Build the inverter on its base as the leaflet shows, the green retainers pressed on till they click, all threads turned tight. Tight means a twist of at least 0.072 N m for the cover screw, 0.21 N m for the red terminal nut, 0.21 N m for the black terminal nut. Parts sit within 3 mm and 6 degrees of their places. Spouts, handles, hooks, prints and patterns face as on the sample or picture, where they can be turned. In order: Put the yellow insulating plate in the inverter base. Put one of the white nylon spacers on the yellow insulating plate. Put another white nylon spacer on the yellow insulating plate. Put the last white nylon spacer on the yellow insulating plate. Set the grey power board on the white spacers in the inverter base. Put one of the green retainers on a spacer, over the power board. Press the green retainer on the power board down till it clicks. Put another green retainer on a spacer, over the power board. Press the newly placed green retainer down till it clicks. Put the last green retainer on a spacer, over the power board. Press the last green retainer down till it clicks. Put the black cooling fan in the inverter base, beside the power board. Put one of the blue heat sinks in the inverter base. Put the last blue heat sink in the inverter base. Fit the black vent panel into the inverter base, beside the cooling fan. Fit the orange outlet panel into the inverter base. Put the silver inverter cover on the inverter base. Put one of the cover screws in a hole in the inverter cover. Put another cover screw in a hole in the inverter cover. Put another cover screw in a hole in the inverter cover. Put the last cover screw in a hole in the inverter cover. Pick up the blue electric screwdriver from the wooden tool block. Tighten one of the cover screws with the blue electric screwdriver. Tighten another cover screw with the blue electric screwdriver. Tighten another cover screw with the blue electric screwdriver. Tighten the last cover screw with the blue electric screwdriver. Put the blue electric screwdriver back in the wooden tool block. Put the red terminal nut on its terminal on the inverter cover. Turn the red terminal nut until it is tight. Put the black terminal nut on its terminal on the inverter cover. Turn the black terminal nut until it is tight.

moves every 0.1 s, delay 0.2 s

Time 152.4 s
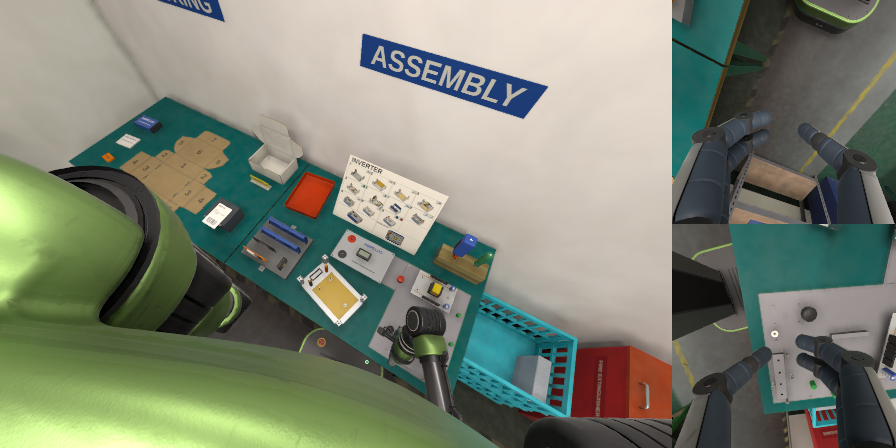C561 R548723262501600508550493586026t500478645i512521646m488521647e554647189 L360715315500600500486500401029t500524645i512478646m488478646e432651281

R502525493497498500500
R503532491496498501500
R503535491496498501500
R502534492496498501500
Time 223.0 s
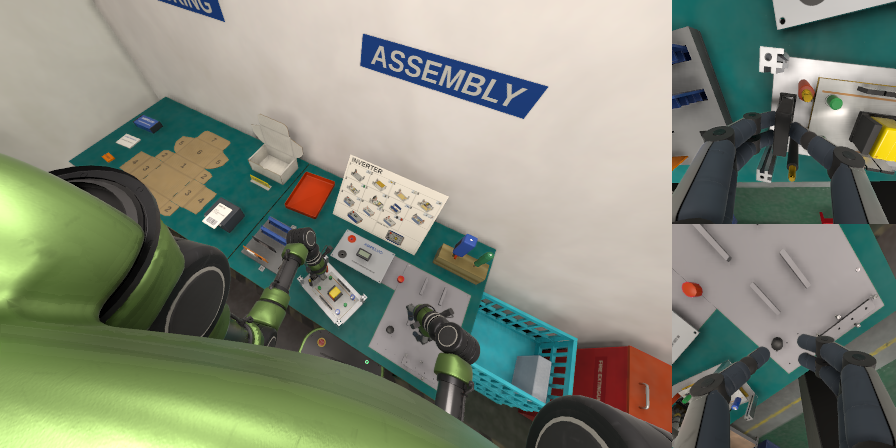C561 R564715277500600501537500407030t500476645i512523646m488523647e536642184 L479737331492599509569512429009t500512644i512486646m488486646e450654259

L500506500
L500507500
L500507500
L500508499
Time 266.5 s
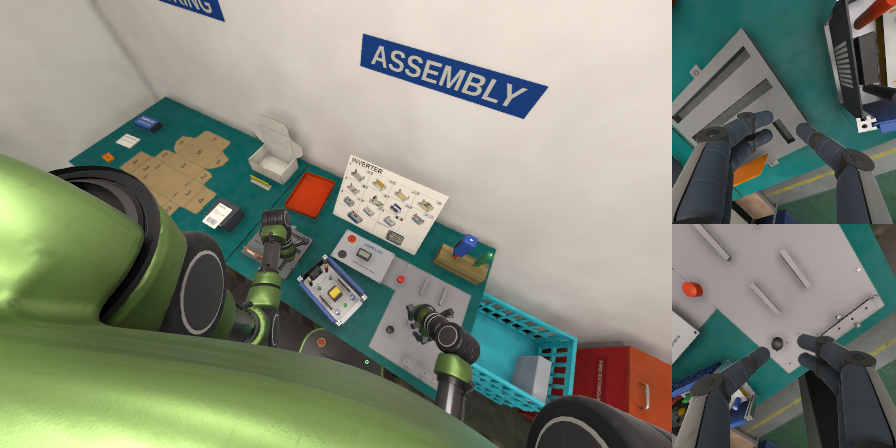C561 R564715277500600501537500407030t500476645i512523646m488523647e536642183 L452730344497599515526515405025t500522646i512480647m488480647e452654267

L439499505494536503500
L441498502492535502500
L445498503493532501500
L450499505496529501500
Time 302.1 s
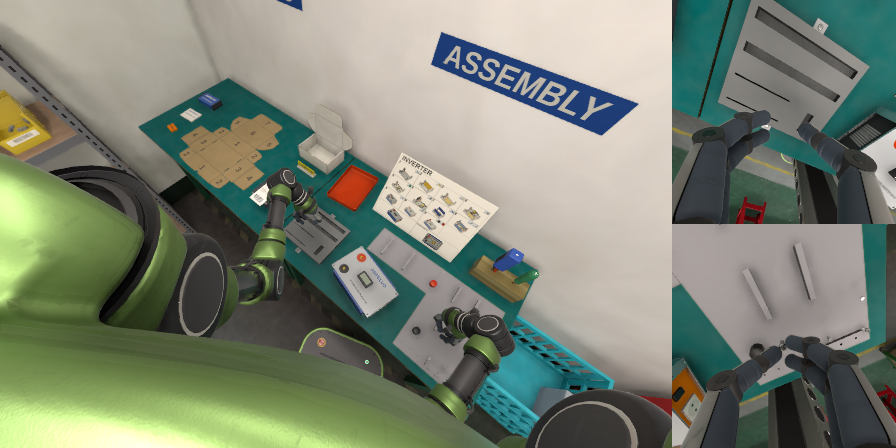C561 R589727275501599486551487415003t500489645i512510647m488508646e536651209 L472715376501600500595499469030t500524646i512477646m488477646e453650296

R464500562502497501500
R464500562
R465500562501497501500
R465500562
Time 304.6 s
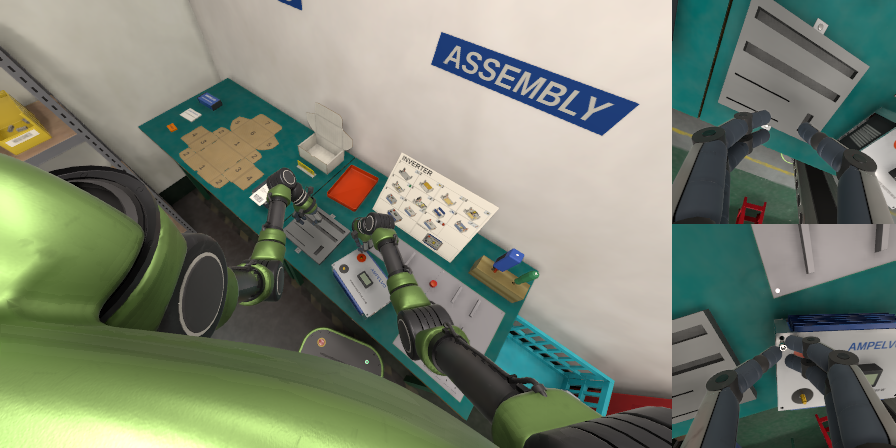C561 R525728353503599487562489422003t500489645i512510647m488508646e548645265 L472715375501600499595499469030t500524646i512477646m488477646e453650295

R501508498
R501506498
hold
hold
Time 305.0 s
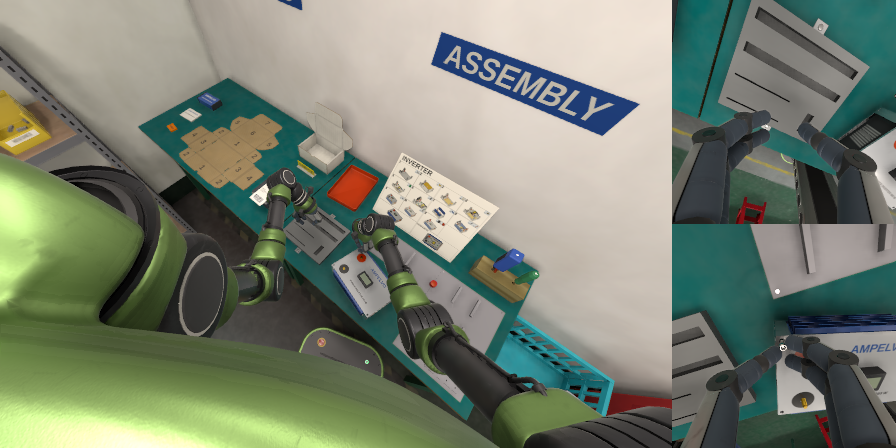C561 R525730353503599487562488422003t500489645i512510647m488508646e548645265 L472715375501600499595499469030t500524646i512477646m488477646e453650295

hold
hold
hold
hold
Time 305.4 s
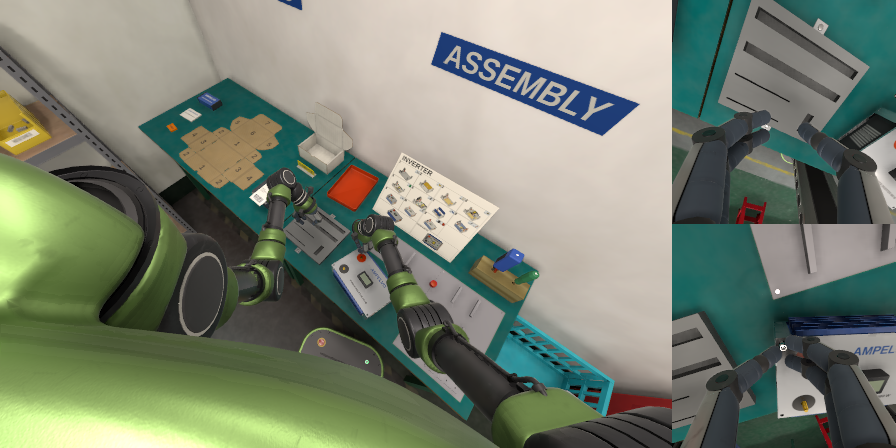C561 R525731353503599487562489422003t500489645i512510647m488508646e548645265 L472715375501600499595499469030t500524646i512477646m488477646e453650295

R501499498
hold
hold
hold
hold
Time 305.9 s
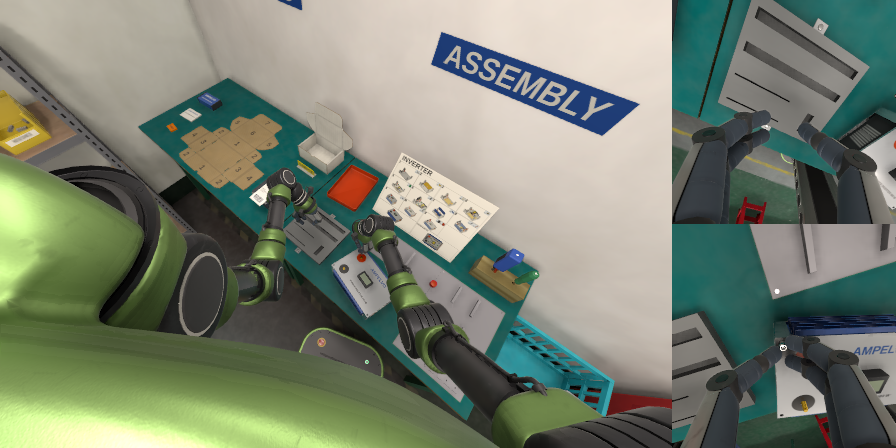C561 R525731353503599487562488422003t500489645i512510647m488508646e548645265 L472715375501600499595499469030t500524646i512477646m488477646e453650295

Ri500499500
Rt500499500i500501500m500501500
Rt500497500i500502500m500503500
Rt500496500i500504500m500504500
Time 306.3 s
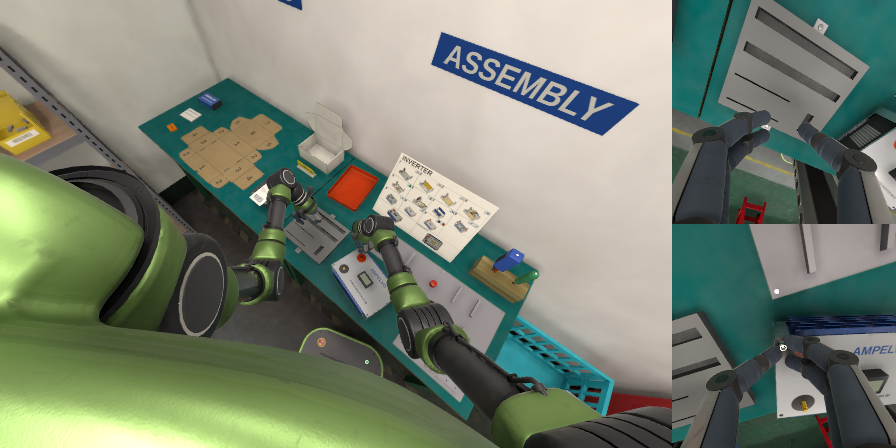C561 R525731353503599487562488422003t500489645i512510647m488508646e548645265 L472715375501600499595499469030t500524646i512477646m488477646e453650295

Rm500504500
Rm500504500
hold
R501498499
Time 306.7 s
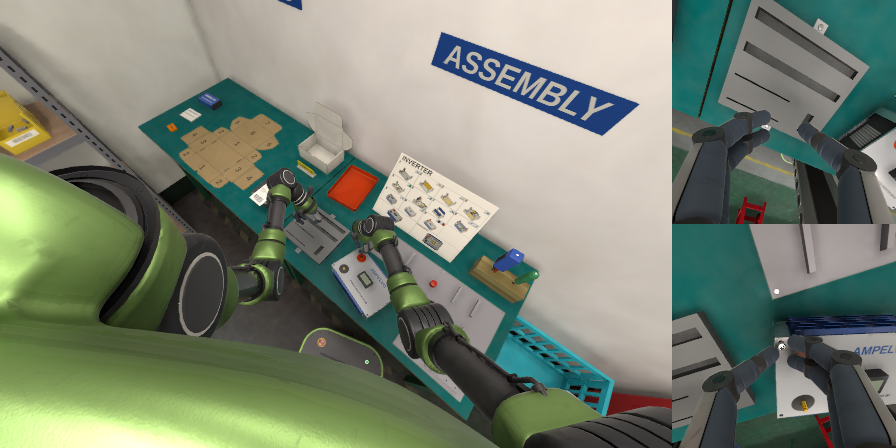C561 R525731353503599487562488422009t500486645i512513647m488511646e548645265 L472715375501600499595499469030t500524646i512477646m488477646e453650295

R501494499
R501489498
R504486493
R509487486499500500500
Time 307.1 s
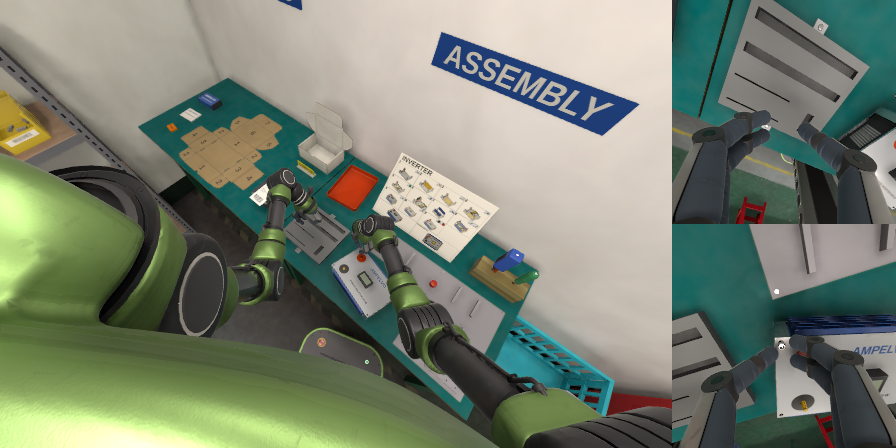C561 R525731353503599487562488422012t500485645i512514647m488513646e548645265 L472715375501600499595499469030t500524646i512477646m488477646e453650295

R517491474
R524496461498500501500
R531498450498500502500
R536499444498500503500
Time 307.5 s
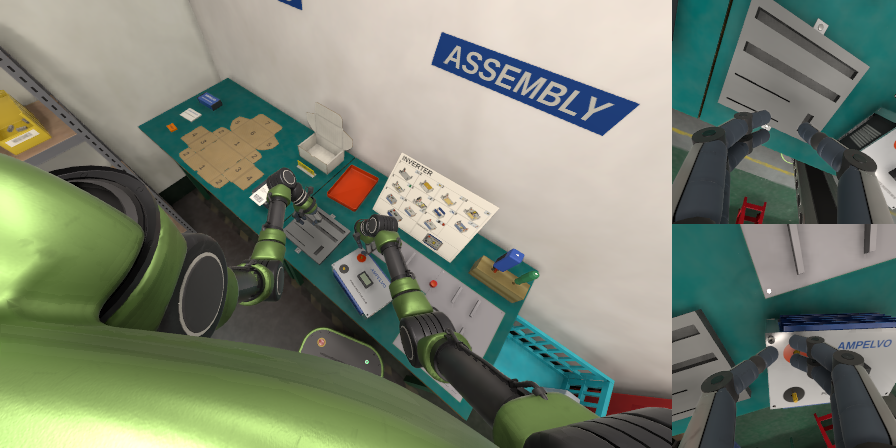C561 R528727349502599487562488422012t500485645i512514647m488514646e550648260 L472715375501600499595499469030t500524646i512477646m488477646e453650295

R538499441498500503500
R538500440498500502500
R538500440498500502500
R538500440498500502500
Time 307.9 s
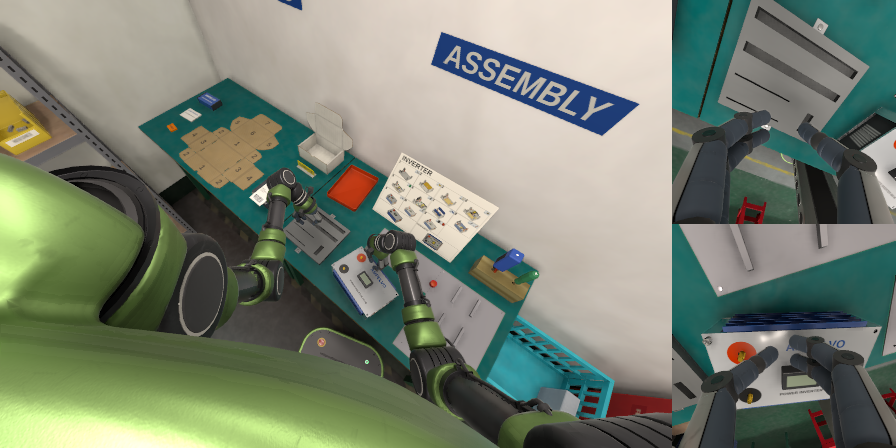C561 R539726332500599485562488422012t500485645i512514647m488514646e554653242 L472715375501600499595499469030t500524646i512477646m488477646e453650295

R537500440497500503500
R537500440
R538500440497499502500
R538500439498499502500
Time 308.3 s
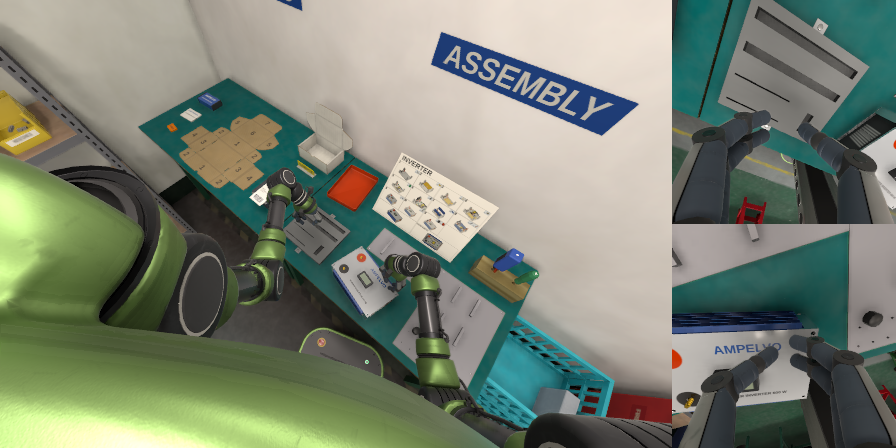C561 R551726313497599483562489422012t500485645i512514647m488514646e555654223 L472715375501600499595499469030t500524646i512477646m488477646e453650295

R538501440498500502500
R537503440498500502500
R537508441497500502500
R537513441497499502500
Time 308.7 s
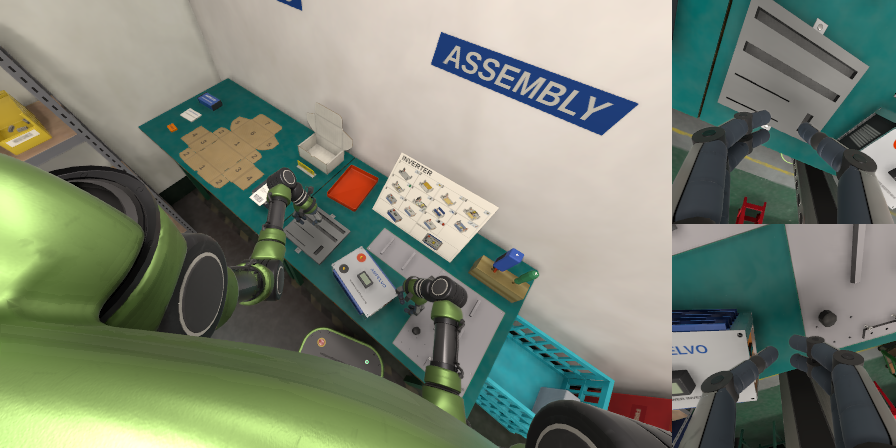C561 R564727293494598481563489423012t500485645i512514647m488514646e549653210 L472715375501600500595499469030t500524646i512477646m488477646e453650295

R537518442497499502500
R536521442497500502500
R536522443497500502500
R536522444
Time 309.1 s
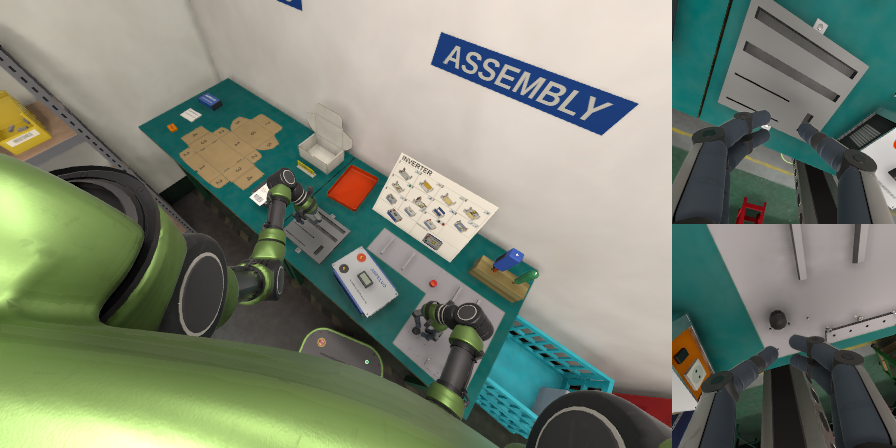C561 R576730273491597479563489423012t500485645i512514647m488514646e540651207 L472715376501600500595499469030t500524646i512477646m488477646e453650296

R533520449498499501500
R529518454498499501500
R523514464
R517511473498500501500
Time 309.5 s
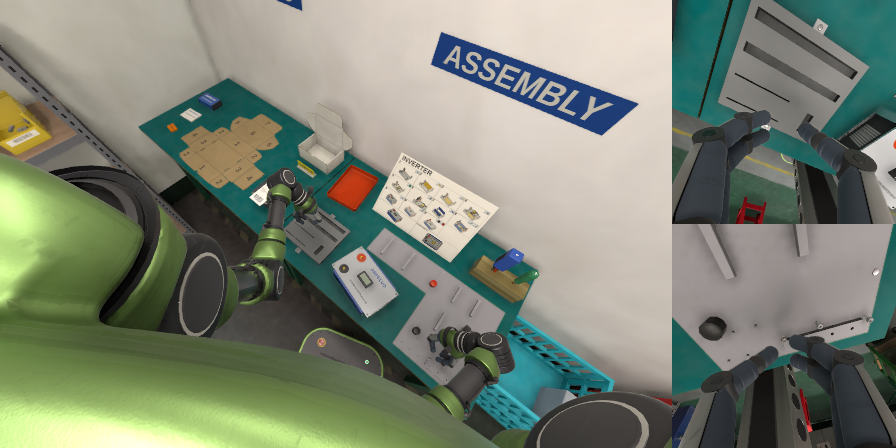C561 R587737255488597477563490423012t500485645i512514647m488514646e535651214 L472715376501600500595499469030t500524646i512477646m488477646e453650296

R511506484
hold
hold
R501500499
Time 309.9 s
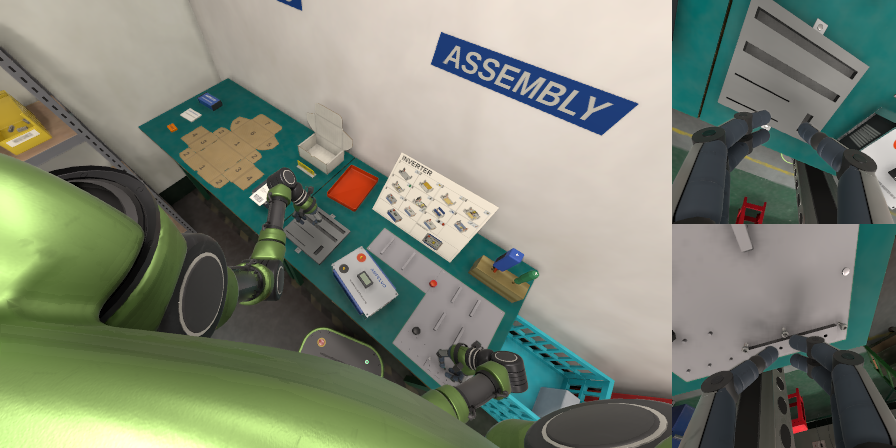C561 R593741245487596476564490424012t500485645i512514647m488514646e537652220 L472715376501600500595499469030t500524646i512477646m488477646e453650295

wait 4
R500500500
hold
hold
hold
R499507499
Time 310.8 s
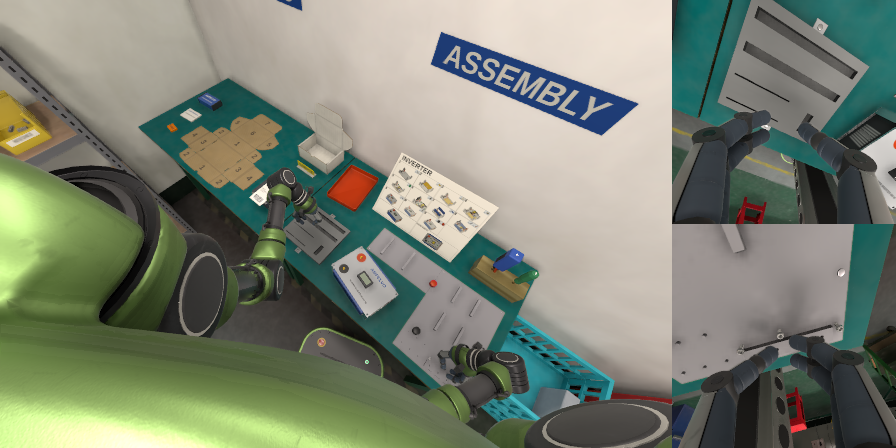C561 R594742245487596475564489424012t500485645i512514647m488514646e537652220 L472715376501600500595499469030t500524646i512477646m488477646e453650295

R499514500
R499516500
R500514499
R500509499
hold
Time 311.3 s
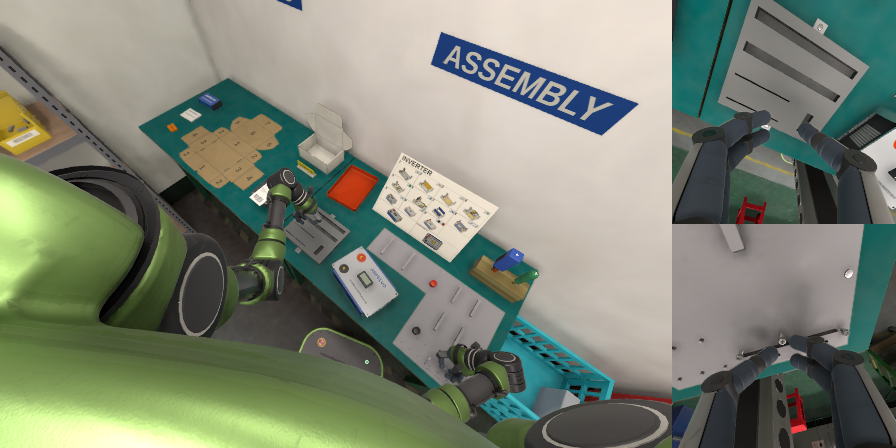C561 R594745245487596475564489424012t500485645i512514647m488514646e538653220 L472715376501600500595499469030t500524646i512477646m488477646e453650295

hold
hold
hold
Rt500504500i500494499m500496500
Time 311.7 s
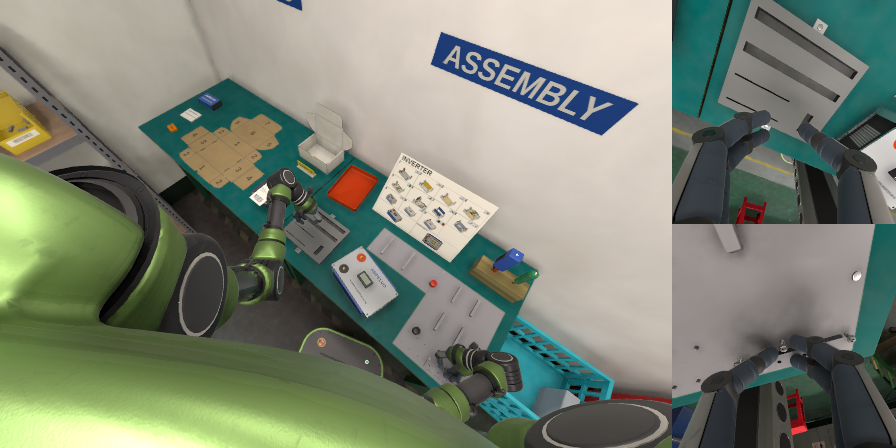C561 R594747245487596475564489424012t500485645i512514647m488514646e539653221 L472715376501600500595499469030t500524646i512477646m488477646e453650295

hold
Rt500504501i500495500
Rt500504500i500496500m500496500
Rt500499500i500501500m500496500
hold
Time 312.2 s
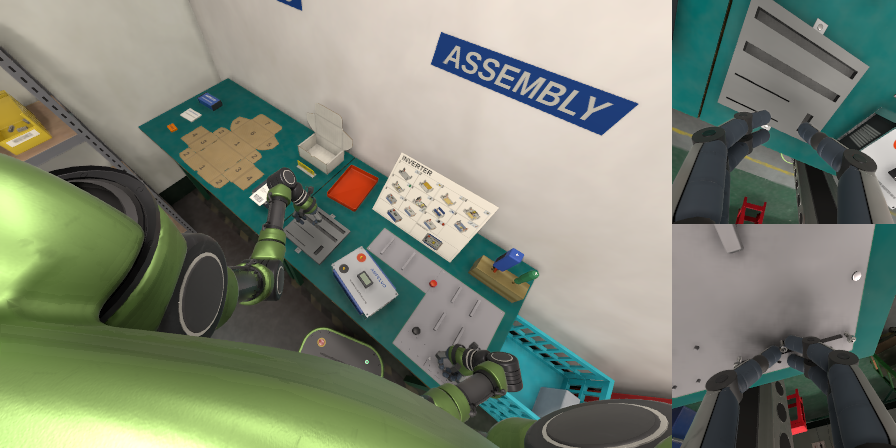C561 R594747245487596475564489424004t500489646i512510647m488510646e539653221 L472715376501600500595499469030t500524646i512477646m488477646e453650295

Rm500496501
Rt500503499i500498499m500501500
hold
hold
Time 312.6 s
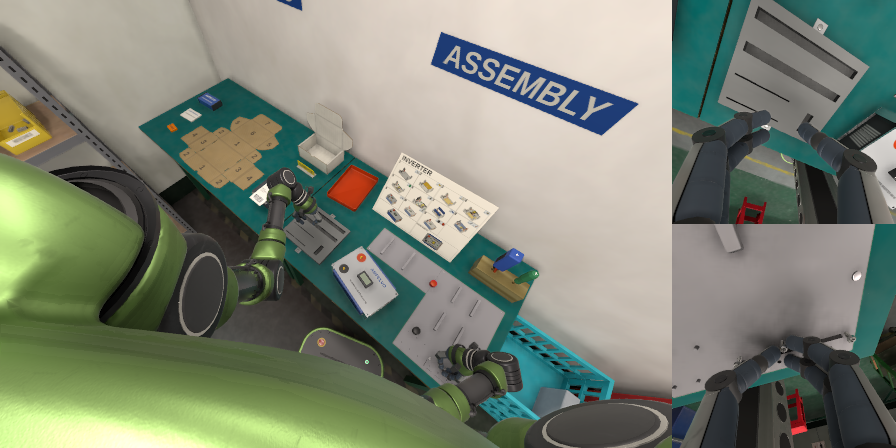C561 R594747245487596475564489424004t500488646i512511647m488506647e539653221 L472715376501600500595499469030t500524646i512477646m488477646e453650295

Ri500498500
Rt500501500
hold
hold
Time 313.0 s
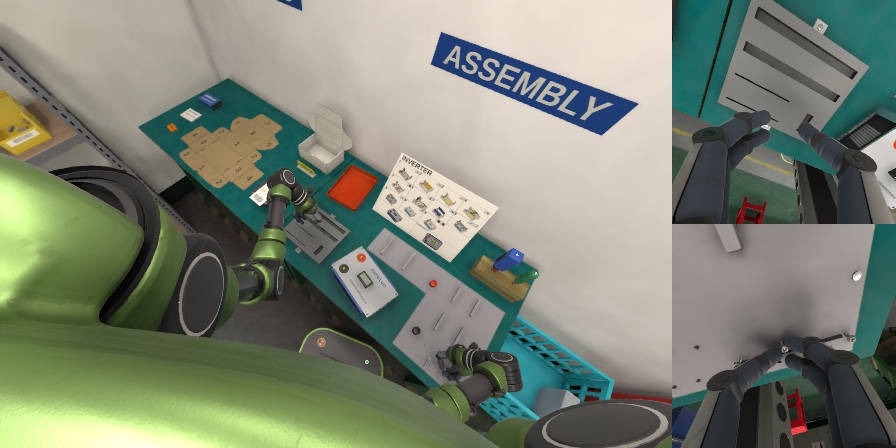C561 R594747245487596475564489424002t500490645i512510647m488508646e539653221 L472715376501600500595499469030t500524646i512477646m488477646e453650295

R499495500
R497491501
R492487506499499499500
R485485512
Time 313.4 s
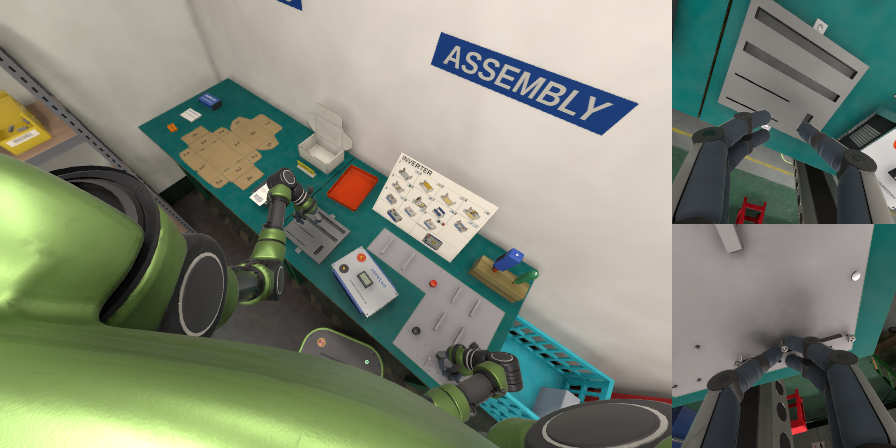C561 R594747245487596475564489424002t500490645i512510647m488508646e539653221 L472715376501600500595499469030t500524646i512477646m488477646e453650295

R476481521
R467477529500499499500
R459473536500498499500
R454470541501497499500
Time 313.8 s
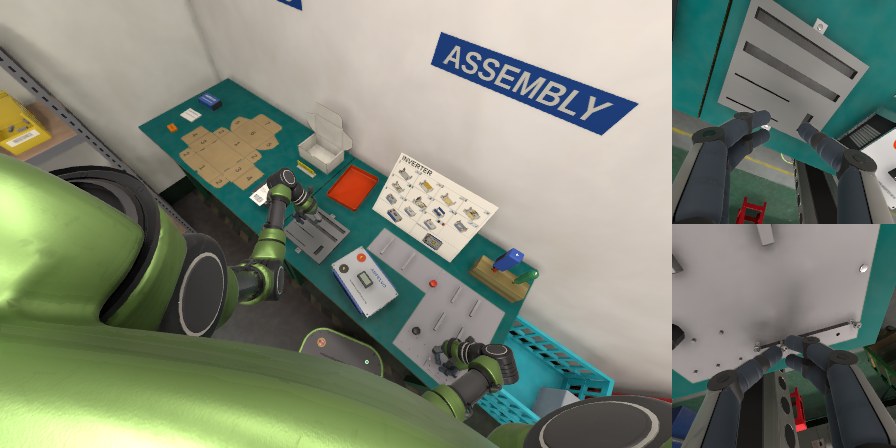C561 R588741250488596474564487425002t500490645i512510647m488508646e536652217 L472715376501600500595499469030t500524646i512477646m488477646e453650295

R452468543501497499500
R451468544501498499500
R451470545500498499500
R450474546500498499500
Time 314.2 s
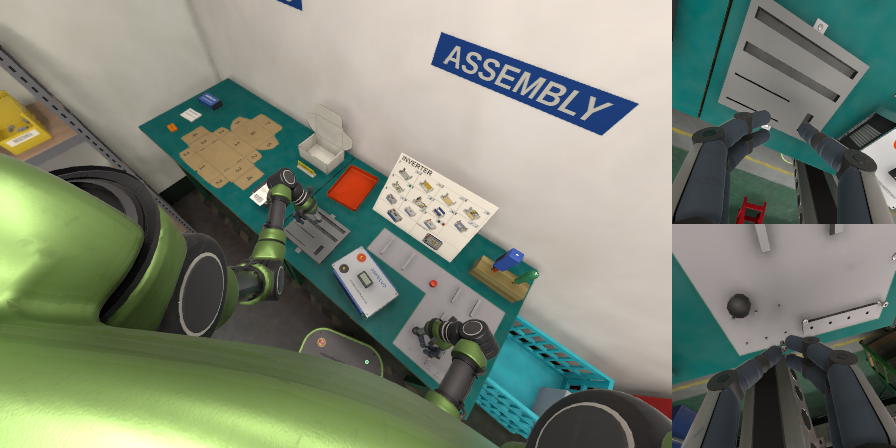C561 R574731264491596473567486427002t500490645i512510647m488508646e535650206 L472715376501600500595499469030t500524646i512477646m488477646e453650296

R448480547500498499500
R446487548501498499500
R445493549501498499500
R444497550501497499500
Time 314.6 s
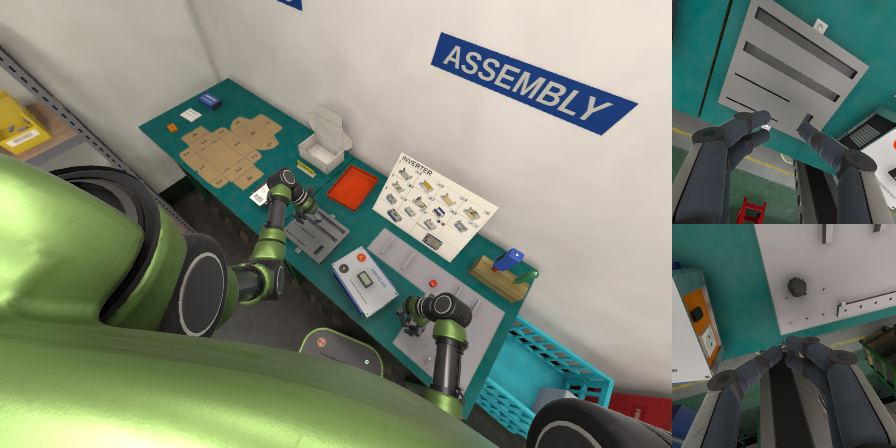C561 R558723279494596472568483429002t500490645i512510647m488508646e546650201 L472715376501600500595499469030t500524646i512477646m488477646e453650296

R445499550
R445500550500497499500
R445500550
R445499550500497499500
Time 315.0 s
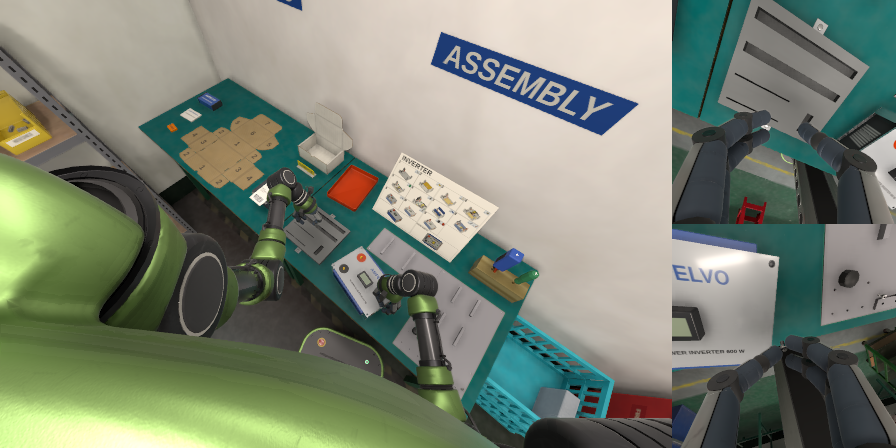C561 R539722296497596472570482431002t500490645i512510647m488508646e555653211 L472715376501600500595499469030t500524646i512477646m488477646e453650295

R445499550
R446500549500497499500
R446504549500498499500
R448508548501498498500
